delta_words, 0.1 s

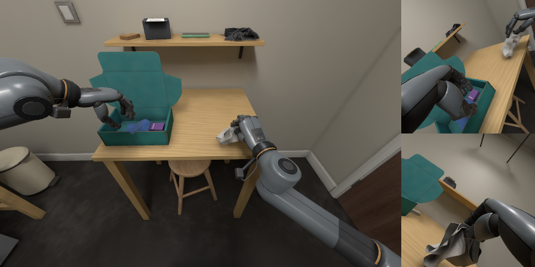R 125 345 416, -20 56 80, -14 -83 54, 0, tips 16 39 125, 24 54 125, 6 54 127, -13 48 121. L -242 283 379, 12 98 18, -55 21 -81, 29, tips 17 -24 123, 26 -70 125, 6 -69 125, -15 -69 121. Base. Head 0 42. Camera 1250, 0 67 74, 100 0 0

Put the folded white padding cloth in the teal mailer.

R left 3 up 18 away 7 tipnear 1 ccw 8 tipright 1t505535484i498481492m500486493r500500500 L right 0 close 1t500501500i500500500m500500500r500500500 B500500500 E499500
